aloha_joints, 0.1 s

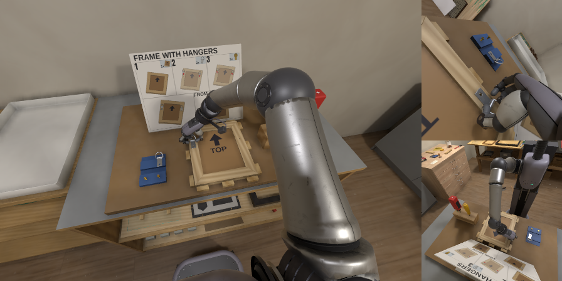R joints 120 6 14 75 29 -50 -110, 537 -29 47, 0 0 -100, -5 100 0, 13, tips 14 22 90, 14 57 91, 6 37 61, -8 34 54. Torso joints 762. Base. Head -12 52. Camera 125 -17 578, 60 -13 -79, -21 -98 0
[2.095, 0.109, 0.250, 1.316, 0.505, -0.871, -1.925, 0.16, 0.014, 0.022, 0.090, 0.014, 0.057, 0.091, 0.006, 0.037, 0.061, -0.008, 0.034, 0.054, 0.762, 0.000, 0.000, 0.000, -0.208, 0.906]

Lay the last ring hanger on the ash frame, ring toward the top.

[2.177, 0.105, 0.247, 1.390, 0.545, -0.840, -1.944, 0.15, 0.015, 0.022, 0.090, 0.014, 0.057, 0.091, 0.006, 0.037, 0.062, -0.008, 0.034, 0.055, 0.762, 0.000, 0.000, 0.000, -0.209, 0.906]
